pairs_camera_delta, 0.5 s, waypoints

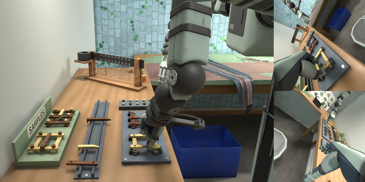R 142 -45 1112, 1 94 34, -38 32 -87, 81, tips 13 -10 103, 18 89 104, 3 90 105, -11 90 102. L 34 146 666, -22 93 31, 11 34 -93, 2, tips 12 -28 105, 14 -49 106, 5 -37 58, -8 -34 52. Base. Camera 399, 1 -94 -34

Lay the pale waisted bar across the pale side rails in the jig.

R: position x=+0 y=+0 z=+0 | L: position x=+1 y=+4 z=+5 rotation rx=-0.5 ry=-3.0 rz=-0.2 grip=-2 thumb thumb_x=+0 thumb_y=-4 thumb_z=+0 index index_x=+0 index_y=+3 index_z=-1 middle middle_x=+0 middle_y=+0 middle_z=+1 ring ring_x=+0 ring_y=+0 ring_z=+0 | base forward=+0 left=+0 turn_left=+0.0
